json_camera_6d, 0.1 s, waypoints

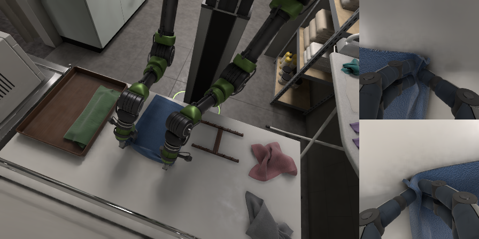R -225 98 790, -8 47 88, 48 -75 45, 1, tips 0 -11 145, 12 7 147, -12 8 147. L -46 181 763, -9 48 87, -37 80 -47, 2, tips 0 7 145, 12 -12 148, -12 -11 148. Base. Camera 1628, 9 -48 -87
{"right": {"position": [-0.225, 0.098, 0.790], "rotation": [-0.874, -0.459, 0.163, 0.479, -0.752, 0.452], "gripper": 0.001, "thumb": [0.000, -0.011, 0.145], "index": [0.012, 0.007, 0.147], "middle": [-0.012, 0.008, 0.147]}, "left": {"position": [-0.046, 0.181, 0.763], "rotation": [0.925, 0.365, -0.103, -0.368, 0.800, -0.474], "gripper": 0.002, "thumb": [0.000, 0.007, 0.145], "index": [0.012, -0.012, 0.148], "middle": [-0.012, -0.011, 0.148]}, "base": [0.000, 0.000, 0.000]}

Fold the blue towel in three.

{"right": {"position": [-0.222, 0.089, 0.782], "rotation": [-0.873, -0.460, 0.162, 0.480, -0.755, 0.447], "gripper": 0.000, "thumb": [0.000, 0.005, 0.138], "index": [0.012, -0.007, 0.141], "middle": [-0.012, -0.006, 0.141]}, "left": {"position": [-0.043, 0.171, 0.755], "rotation": [0.926, 0.363, -0.104, -0.368, 0.804, -0.468], "gripper": 0.000, "thumb": [0.000, -0.007, 0.138], "index": [0.012, 0.003, 0.141], "middle": [-0.012, 0.004, 0.141]}, "base": [0.000, -0.001, 0.000]}
